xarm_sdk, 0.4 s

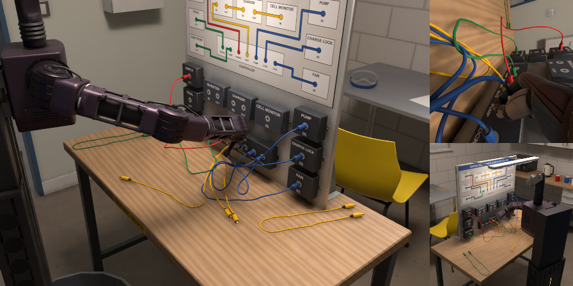R 645 -84 900, 60 15 -78, -25 97 0, 0, tips 13 35 103, 16 42 104, 5 38 53, -8 35 48, -18 35 43. Base. Camera 78 -1238 1568, 34 83 -45, 93 -38 0
arm.set_servo_cartesian([645.1, -84.4, 900.2, -180.0, 38.5, -165.6])
arm.set_gripper_position(0)
arm.move_thumb(13.1, 35.2, 103.2)
arm.move_index(15.6, 42.4, 103.9)
arm.move_middle(5.3, 37.7, 53.3)
arm.move_ring(-8.1, 35.2, 47.8)
arm.move_little(-17.9, 34.8, 43.1)
base.move(0.0, 0.0, 0.0)

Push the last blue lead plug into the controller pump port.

arm.set_servo_cartesian([645.9, -82.5, 898.9, -180.1, 38.6, -165.8])
arm.move_thumb(13.0, 30.5, 103.6)
arm.move_index(15.2, 47.6, 104.5)
arm.move_middle(5.4, 37.7, 53.2)
arm.move_ring(-8.1, 34.2, 47.8)
arm.move_little(-17.9, 33.8, 43.1)
